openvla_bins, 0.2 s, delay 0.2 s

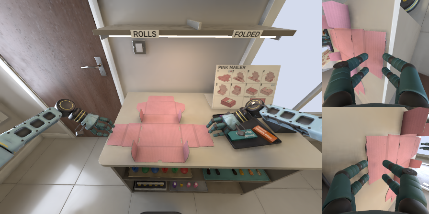R 283 129 591, -67 55 49, -74 -50 -44, 30, tips 19 -23 131, 19 23 131, -19 23 131, -19 -23 131. L -287 129 591, 67 56 49, -74 50 44, 30, tips 19 23 131, 19 -23 131, -19 -23 131, -19 23 131. Base. Head 0 41. Camera 525, 0 -75 -66

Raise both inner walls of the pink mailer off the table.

126 128 127 128 126 130 70 128 128 128 128 128 128 128 128 128 128 128 128 130 128 128 128 130 126 69 128 128 128 128 128 128 128 128 128 128 128 128 128 128 128 128 128
